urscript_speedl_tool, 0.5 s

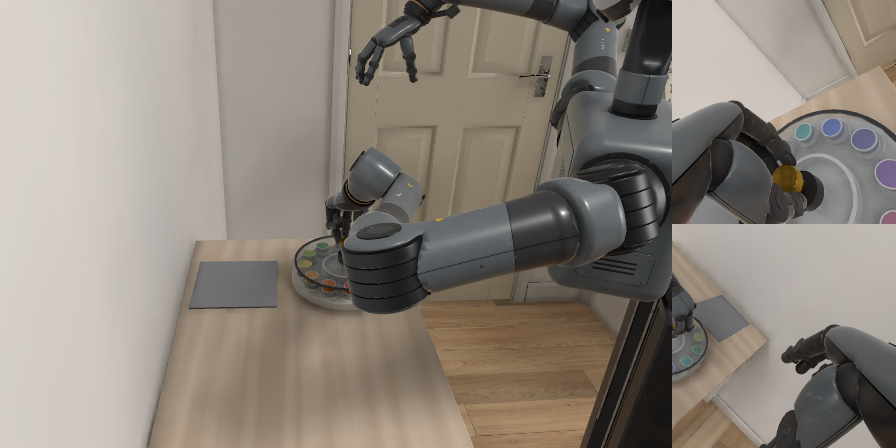R 131 298 1279, -1 100 0, -95 -1 -30, 96, tips 17 -13 122, 29 106 123, 6 107 125, -18 107 121. L 45 569 1007, -3 100 -1, 41 0 -91, 23, tips 18 -25 123, 25 -65 125, 6 -65 124, -14 -42 56. Base. Camera 666, 2 47 88, 100 -4 0

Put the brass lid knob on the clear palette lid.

speedl(in_tool([0.000, 0.000, 0.000, 0.00, 0.00, 0.00]), a=5) # right
rq_move(0) # right
set_thumb([0.000, 0.000, 0.000]) # right
set_index([0.000, 0.000, 0.000]) # right
set_middle([0.000, 0.000, 0.000]) # right
set_ring([0.000, 0.000, 0.000]) # right
speedl(in_tool([-0.005, 0.000, 0.004, 0.04, -0.01, 1.60]), a=5) # left
rq_move(233) # left
set_thumb([0.000, 0.000, 0.000]) # left
set_index([0.000, 0.000, 0.000]) # left
set_middle([0.000, -0.002, 0.002]) # left
set_ring([0.000, 0.000, 0.000]) # left
set_base([0.000, 0.000, 0.000])
